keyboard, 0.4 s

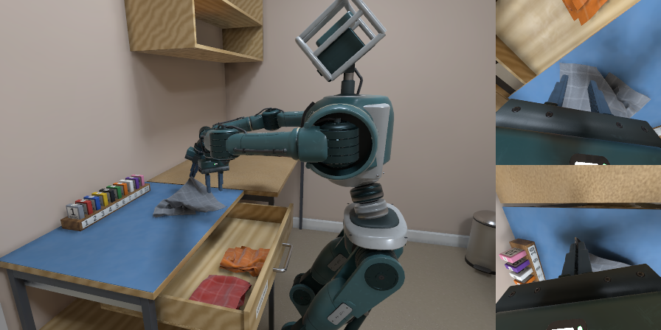R -267 423 1358, -37 92 11, 92 38 -6, 2. L -140 413 1131, -1 100 0, -90 -1 -44, 38. Base. Camera 1303, -1 27 96, 100 2 0

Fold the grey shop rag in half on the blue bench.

R> x2 L> d2 f3 w3 q1
